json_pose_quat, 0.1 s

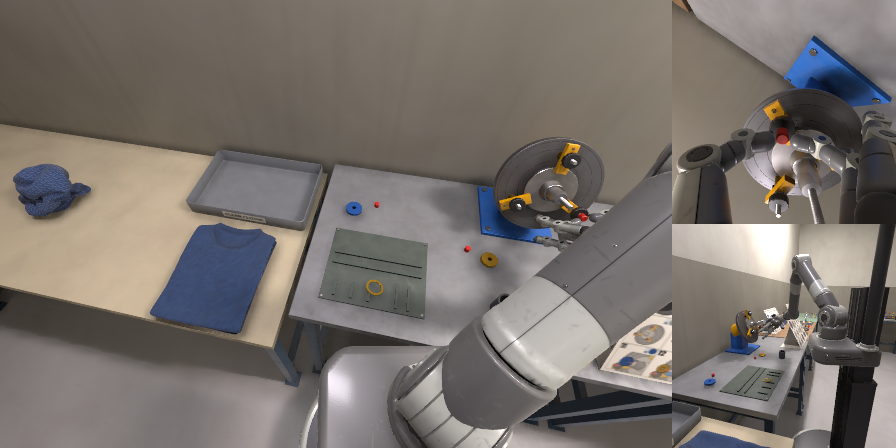R 500 -497 1049, 87 -19 -45, -3 89 -45, 17, tips 0 -23 157, 30 108 170, 0 18 159, -30 95 176. Base. Head 0 54. Camera 14 156 1694, 59 0 -81, 0 -100 0
{"arm": {"position": [0.500, -0.497, 1.049], "rotation": [0.489, -0.131, 0.841, -0.190], "gripper": 0.017, "thumb": [0.000, -0.023, 0.157], "index": [0.030, 0.108, 0.170], "middle": [0.000, 0.018, 0.159], "ring": [-0.030, 0.095, 0.176]}, "base": [0.000, 0.000, 0.000], "head": [-0.001, 0.940]}

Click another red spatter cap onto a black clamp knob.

{"arm": {"position": [0.482, -0.491, 1.057], "rotation": [0.485, -0.132, 0.843, -0.189], "gripper": 0.018, "thumb": [0.000, -0.022, 0.157], "index": [0.030, 0.117, 0.163], "middle": [0.000, 0.020, 0.160], "ring": [-0.030, 0.115, 0.165]}}
